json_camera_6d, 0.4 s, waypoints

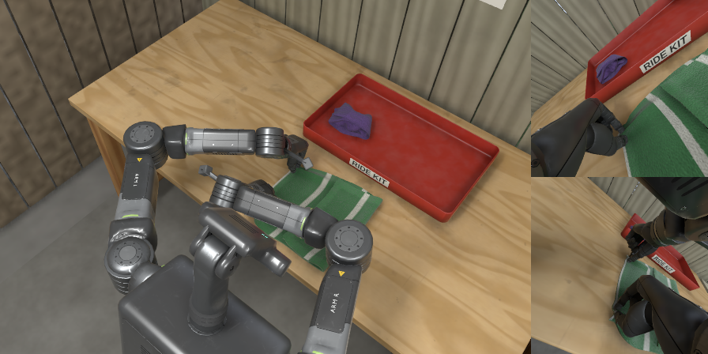R -26 84 1376, -1 59 80, 70 -57 43, 0, tips 11 41 121, 17 53 123, 7 45 63, -10 43 56, -22 42 51. L 85 -28 1456, 1 60 80, -59 65 -48, 0, tips 14 -38 125, 16 -55 126, 6 -43 74, -10 -40 66, -22 -39 60. Base. Camera 1968, 0 -60 -80
{"right": {"position": [-0.026, 0.084, 1.376], "rotation": [-0.715, -0.566, 0.410, 0.699, -0.572, 0.429], "gripper": 0.000, "thumb": [0.011, 0.041, 0.121], "index": [0.017, 0.053, 0.123], "middle": [0.007, 0.045, 0.063], "ring": [-0.010, 0.043, 0.056], "little": [-0.022, 0.042, 0.051]}, "left": {"position": [0.085, -0.028, 1.456], "rotation": [0.807, 0.471, -0.356, -0.591, 0.650, -0.479], "gripper": 0.000, "thumb": [0.014, -0.038, 0.125], "index": [0.016, -0.055, 0.126], "middle": [0.006, -0.043, 0.074], "ring": [-0.010, -0.040, 0.066], "little": [-0.022, -0.039, 0.060]}, "base": [0.000, 0.000, 0.000]}

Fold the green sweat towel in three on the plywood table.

{"right": {"position": [-0.022, 0.075, 1.365], "rotation": [-0.715, -0.565, 0.412, 0.699, -0.571, 0.431], "gripper": 0.000, "thumb": [0.018, 0.061, 0.113], "index": [0.021, 0.032, 0.113], "middle": [0.007, 0.045, 0.063], "ring": [-0.011, 0.042, 0.057], "little": [-0.021, 0.042, 0.051]}, "left": {"position": [0.086, -0.033, 1.446], "rotation": [0.807, 0.474, -0.353, -0.591, 0.644, -0.485], "gripper": 0.000, "thumb": [0.019, -0.068, 0.111], "index": [0.022, -0.022, 0.110], "middle": [0.006, -0.043, 0.069], "ring": [-0.010, -0.040, 0.061], "little": [-0.020, -0.039, 0.056]}, "base": [0.000, 0.000, 0.000]}
